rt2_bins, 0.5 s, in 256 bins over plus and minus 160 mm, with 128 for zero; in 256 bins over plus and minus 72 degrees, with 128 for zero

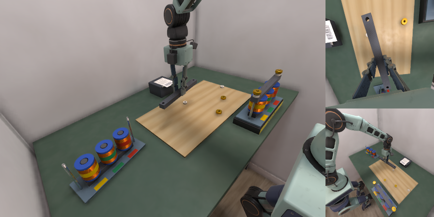R 541 -58 951, 0 0 -100, -99 -14 0, 26. Base. Camera 130 384 1276, 64 -52 -57, -68 -73 -9

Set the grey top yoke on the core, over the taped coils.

0 125 223 140 128 128 129 227 128 128 128
